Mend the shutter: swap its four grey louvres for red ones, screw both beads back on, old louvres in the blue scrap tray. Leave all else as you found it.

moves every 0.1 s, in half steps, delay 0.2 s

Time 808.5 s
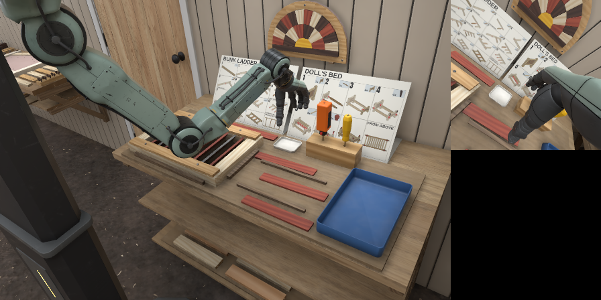C534 R540651518500600500556500583115t519487648i527625649m505626650r484626645e457627454

hold
B499500505
B497500517
B494500532
R497498503 B492500543
R495498502 B492500546
B493500541
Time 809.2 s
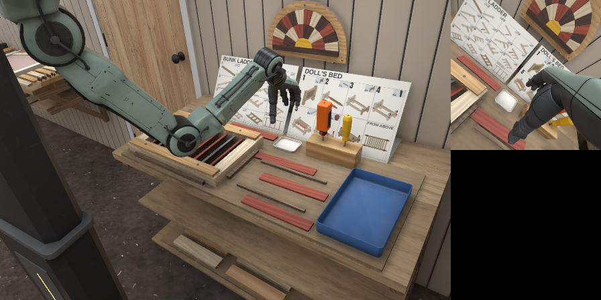C534 R532651526500600500551500586115t519487648i527625649m505626650r484626645e454627456

B494500530
B497500514
R505500498
hold
hold
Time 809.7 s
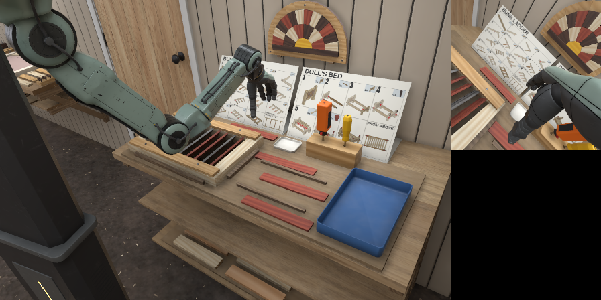C534 R517651538500600500541500591115t519487648i527625649m505626650r484626645e446627460

hold
R498500499
hold
hold
hold
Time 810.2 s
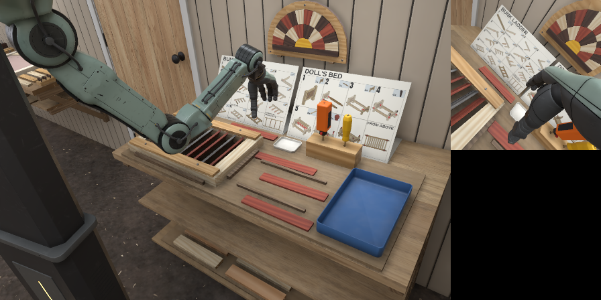C534 R517651537500600500541500591115t519487648i527625649m505626650r484626645e446627460

hold
R510488498t500502501i500497501m500497500r500497500
R520476493500502500500t500506501i500494501m500494500r500494500
R527470492t500509501i500491501m500491500r500491500
R530470491500502500500t500510501i500491500m500490500r500490500
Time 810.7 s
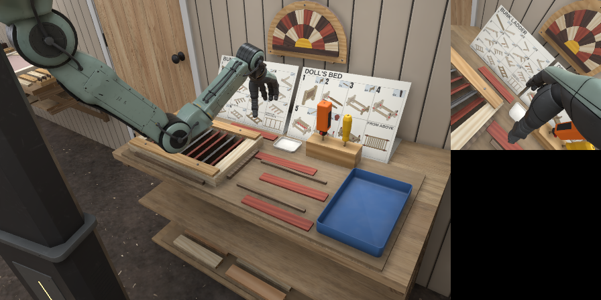C534 R519650537500600500541500591115t520489648i527623650m505624650r484624645e447626460

R535468489500504500500t500510500i500491499m500489500r500490500
R542466488500506500500t500510500i500490500m500489500r500490500
R548468486500506500500t500510500i500490500m500489500r500489500
R550474485500506500500t500510500i500490500m500490500r500489500
R555484484500506500500t500509500i500496500m500495500r500495500
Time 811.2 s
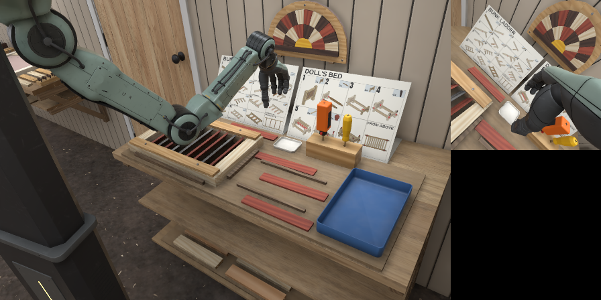C534 R529641534500600500545500589083t520505649i527607650m505607650r484608645e454621462

R559492484500506500500t500502500i500496500m500495500r500495500
R557496483501508498500t500502500i500496500
R558496481501508498500i500498500m500499500
R557498483501508498500t500515498i500493499m500496499
R559498484501508498500t500501500i500499500m500499500
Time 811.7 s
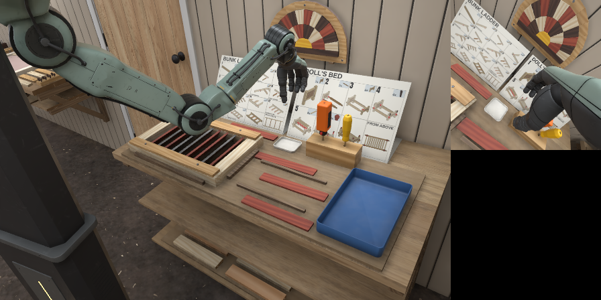C534 R545638530499600500550500586065t520513649i527597650m505598650r484598645e464614462

R557500483498508499500t500505500i500497500m500498500
R557500483498508499500t500494500i500503500m500501500
R557500483501508498500i500502500
R555500484501508498500t500496500m500501500
R545502487501506498500
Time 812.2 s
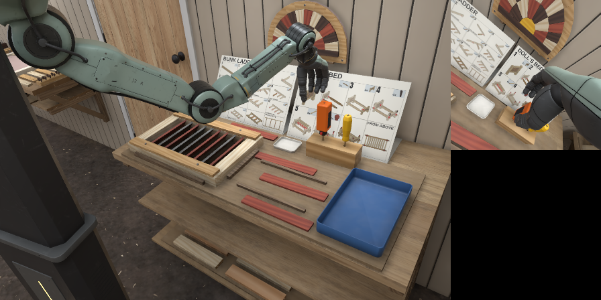C534 R561638525499600500557501582059t520518649i527595650m505596650r484598645e473605462

R533504488501504498500
R527508492501504498500
R522508494
R513504495500502500500
hold
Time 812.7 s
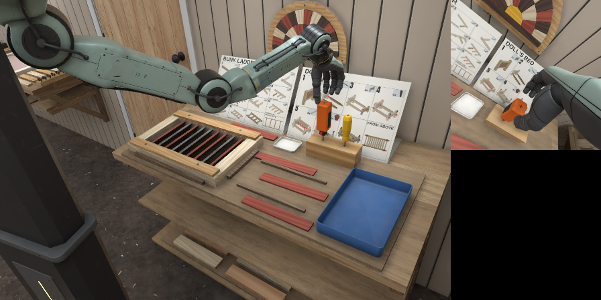C534 R572639522500600500560500580062t520515649i527597650m505597650r484598645e480597461

hold
hold
R498520504499502497500t500504500i500497500m500497500r500497500
R499540506500504496500t500505500i500495500m500495500r500495500
R498554504499504497500t500501500i500499500m500499500
R500560500t500510499i500495500m500498500
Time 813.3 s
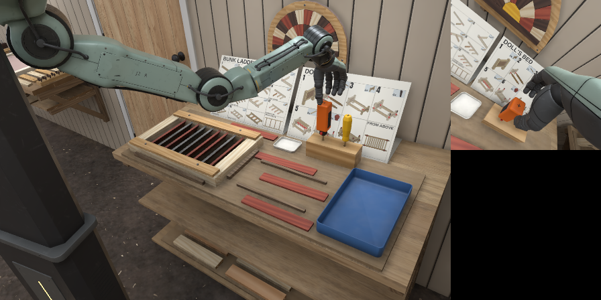C534 R573641522500600500562500579061t520516649i527596650m505596650r484597645e480597461

R500566500t500501500i500499500
R500564500t500504500i500497500
R500552500t500497500i500501500
R498538499t500498500
R498520499i500501500
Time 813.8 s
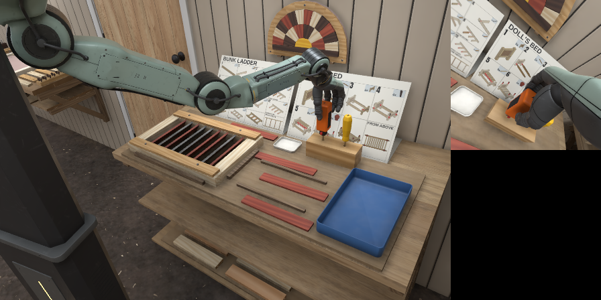C534 R573658522501600499563500578050t520522648i527591650m505592650r484593645e479599461

hold
hold
Rt500501500i500498500m500499500r500498500
Rt500505500i500495500m500496500r500495500
Ri500495500m500496500r500495500
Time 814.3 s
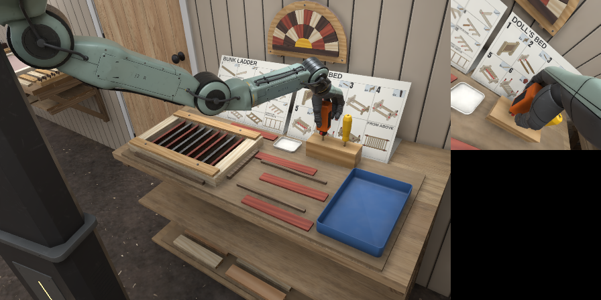C534 R573663522501600500563499578052t519521648i527592650m505592650r484593645e479599461

Rt500504500i500495500m500496500r500495500
Rt500503500i500495500m500496500r500495500
Rt500503500i500495500m500496500r500495500
Rt500499500i500499500m500496500r500495500
Rm500496500r500495500
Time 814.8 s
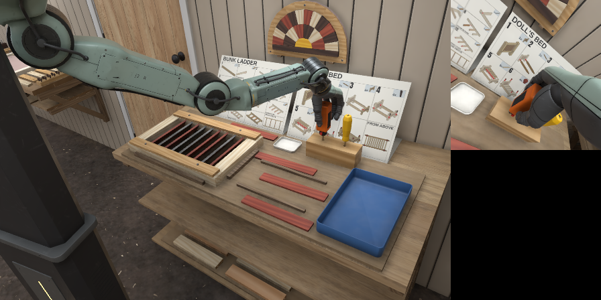C534 R573663522501600500563499578041t520526649i527585650m505586650r484585645e479599461

Rt501515497i500491498m500497499
Rt503531492i500483496m500494498
Rt504542485i500477492m500490496
Rt504539486i499476492m500489496
R499496502t504539486i499474492m500487496r500499500
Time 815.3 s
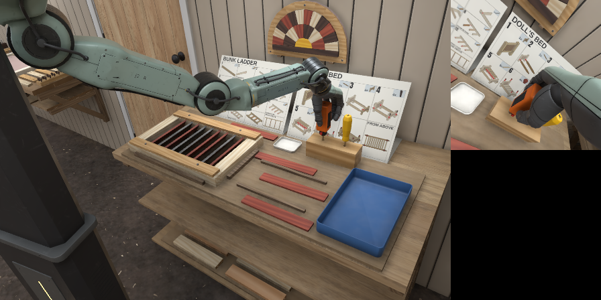C534 R573663522501600500563499578036t520528648i527583650m505584650r484579645e479599461

R499472502
R500446500
R500426500
R500420500
R500422500
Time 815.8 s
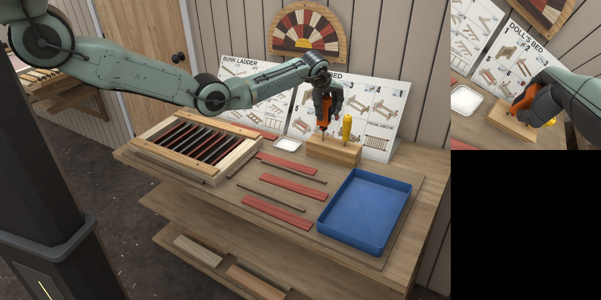C534 R573656522501600500563500578036t520529648i527584650m505584650r484578645e478600461

R500432500
R500458500
hold
hold
R469496515
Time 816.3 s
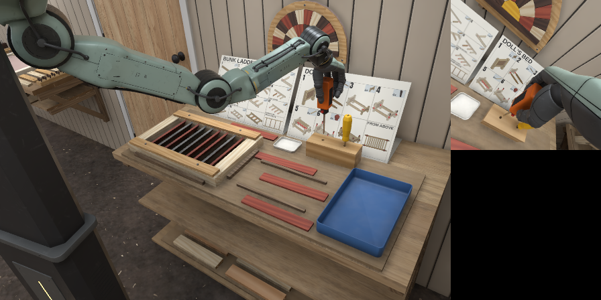C534 R573640522502600499563499578036t520529648i527584650m505584650r484578645e480598461

R438496532
R411498544
R397494551
R389494555499498502500
R389496555
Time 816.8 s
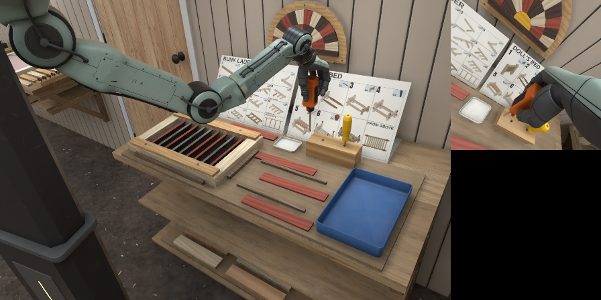C534 R559640530502600500563499578036t520529648i527584650m505584650r484578645e472606463

R392496554
R391496555
R390496557501498503500
R390496557
R392494554
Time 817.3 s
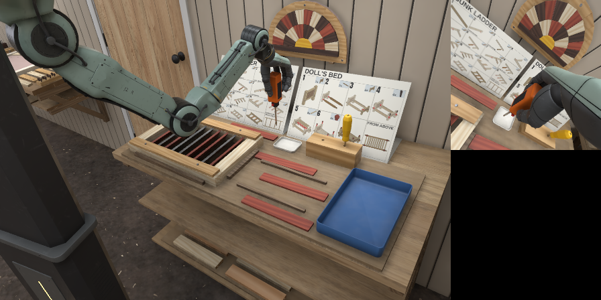C534 R528639545501600500562499578036t520529648i527584650m505584650r484578645e454618468

R397496551499498502500
R411506544
R430516535
R451530522
R472536514t503538486
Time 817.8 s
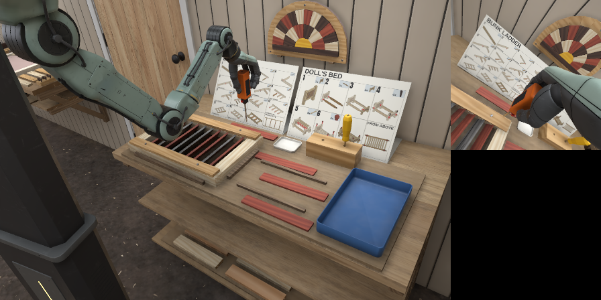C534 R503639557501600500562500579036t520529648i527584650m505584650r484578645e440624473

R487524505
hold
R500496500
hold
R500498500
R500504500503500499500
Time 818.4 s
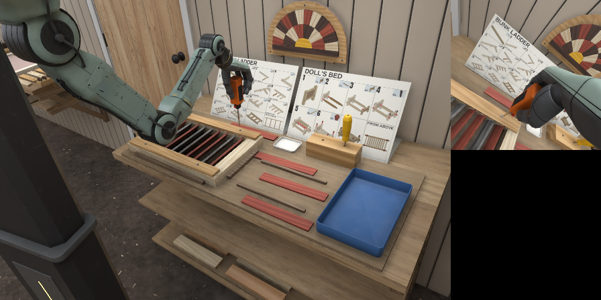C534 R495646561500600500561500579036t519529648i527584650m505585650r484578645e435627472

R499510497
R499512497
R498514499
R498516499
R498516499
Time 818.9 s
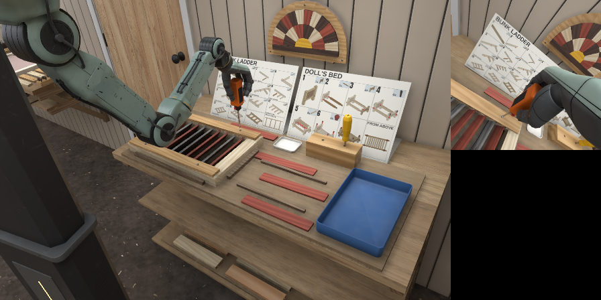C534 R495648561501600501561499579036t519529648i527584650m505585650r484578645e434627471

R500518500
R501522498
R499524497m501486495
hold
hold
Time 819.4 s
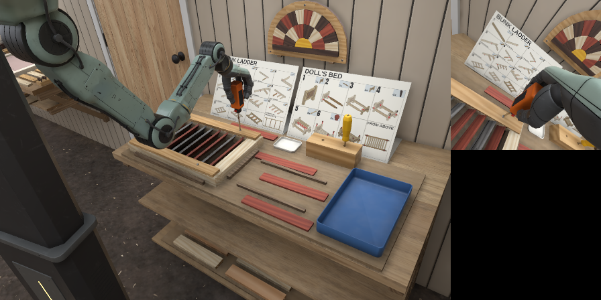C534 R495651561501600502561498579035t519530648i527584650m505585650r484578645e433628470

Rt504539486i500474492m500487496
hold
hold
hold
hold
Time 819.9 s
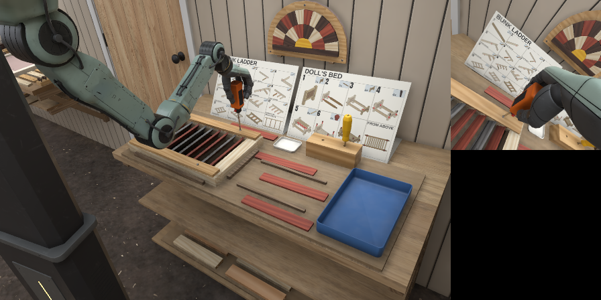C534 R495651561501600502561498579035t519530648i528584650m505585650r484578645e433628470

hold
hold
hold
hold
hold
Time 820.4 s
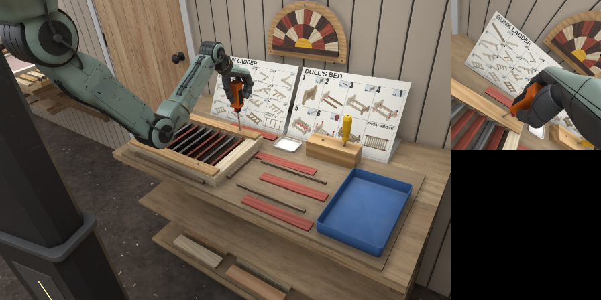C534 R495651561501600502561498579035t519530648i528584650m505585650r484578645e433628470

R500526500
hold
hold
R499526497
hold
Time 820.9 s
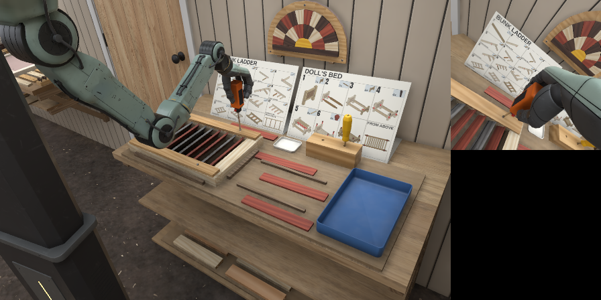C534 R495651561501600502561498579035t519530648i528584650m505585650r484578645e433628470

hold
R498526499
hold
R500526500
hold
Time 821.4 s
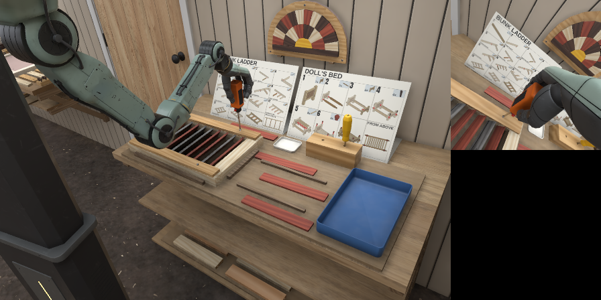C534 R495650561501600502561498579035t519530648i528584650m505585650r484578645e433628470

hold
R499526497
hold
hold
hold
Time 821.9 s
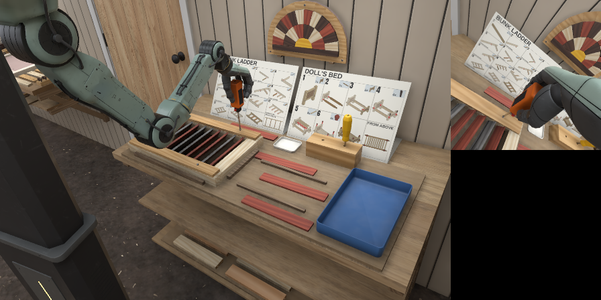C534 R495650561501600502561498579035t519530648i528584650m505585650r484578645e433628470

hold
R500526500
hold
hold
R499526497
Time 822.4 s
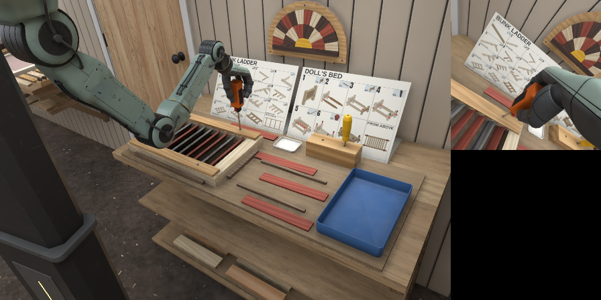C534 R495650561501600502561498579035t519530648i528584650m505585650r484578645e434628470

hold
hold
R498496499
R494470504
R472458525
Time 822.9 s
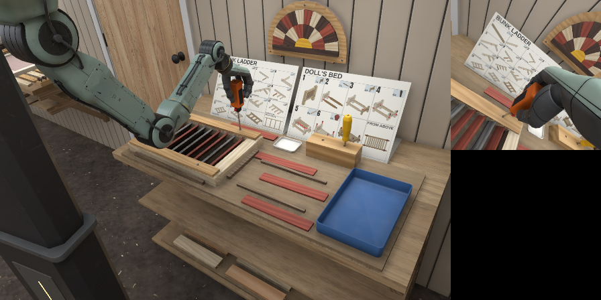C534 R495650561501600501561498579035t519530648i528584650m505585650r484578645e434628470

R443460541
R421474557
R411488570
R407496573
R410496572
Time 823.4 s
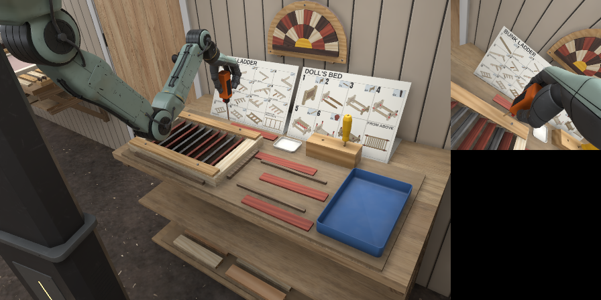C534 R482642571501600501561499579036t519530648i528584650m505585650r484578645e431626477

R411494570
R409494570
R406492571
R409496570
R418498565
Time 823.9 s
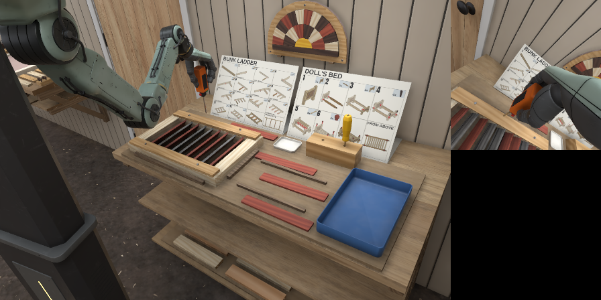C534 R456642591501600500562499579036t519530648i528584650m505585650r484578645e420621488

R427500558
R448514541
R469528521
R488522508
hold
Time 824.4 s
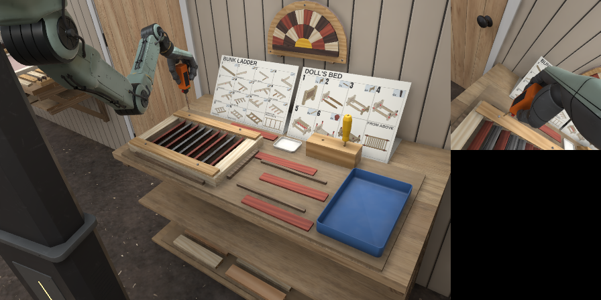C534 R437644607501600500561499579036t519530648i528584650m505585650r484578645e411614498

hold
hold
hold
hold
R500502500
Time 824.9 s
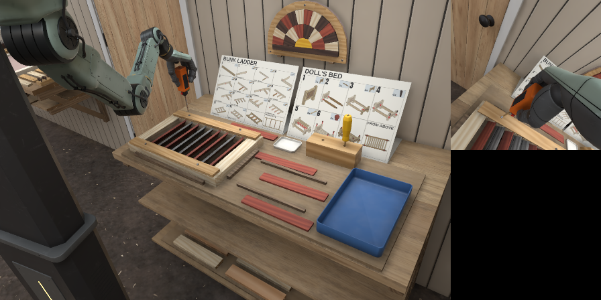C534 R436646607501600501561499579036t519530648i528584650m505585650r484578645e410614498

R501508498501500498500
R499514497
R498514499
R500512500
R501514498
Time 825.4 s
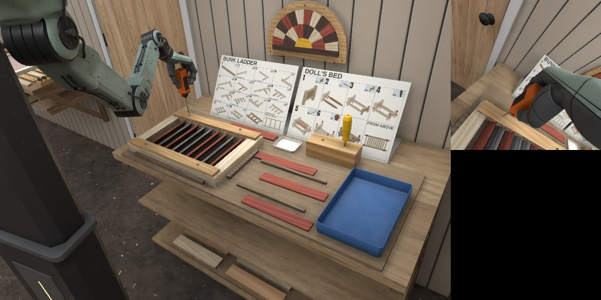C534 R436649607501600501561498579036t519530648i528584650m505585650r484578645e410615497

R501522498
R501526498
R499528497
hold
hold
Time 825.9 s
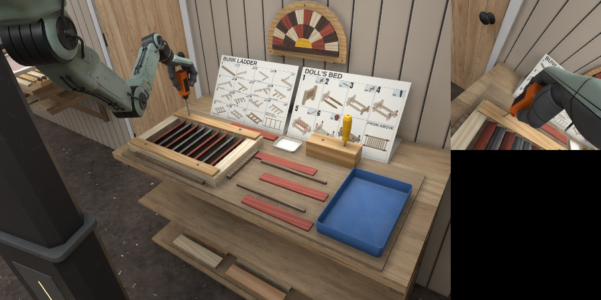C534 R436651607502600502561497579035t519530648i528584650m505585650r484578645e410615497

hold
hold
hold
hold
hold
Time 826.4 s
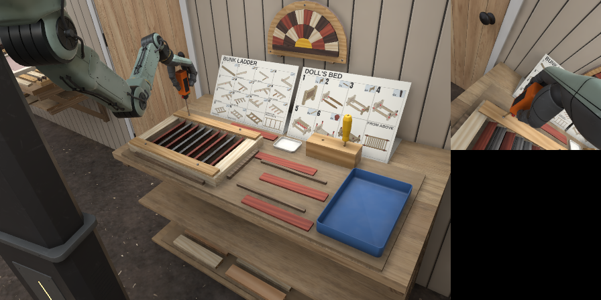C534 R436651607502600502561497579035t519530648i528584650m505585650r484578645e410615497

R501528498
hold
hold
hold
hold
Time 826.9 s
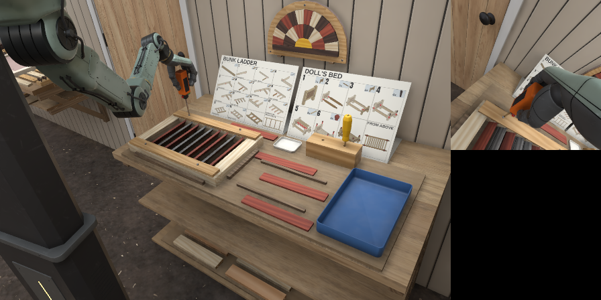C534 R436651607502600502561497579035t519530648i528584650m505585650r484578645e410615497

R501528498
hold
hold
hold
hold
